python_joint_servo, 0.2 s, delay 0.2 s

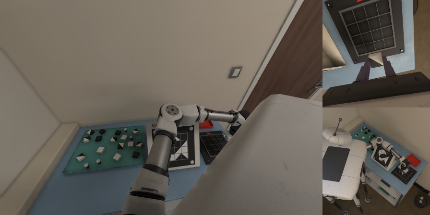R joints 48 97 101 82 -99 -80 -93, 263 -590 111, -1 0 -100, -57 -82 0, 35. Torso joints 670. Base. Head -40 37. Camera 236 -57 675, 61 -52 -60, -65 -76 0
arm.servo_j([0.830, 1.694, 1.755, 1.427, -1.727, -1.403, -1.622])
arm.gripper.move(0.035)
torso.move(0.670)
base.move(0.000, 0.000, 0.000)
head.move(-0.706, 0.645)

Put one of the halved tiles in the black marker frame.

arm.servo_j([1.020, 1.598, 1.788, 1.099, -1.695, -1.374, -1.521])
arm.gripper.move(0.000)
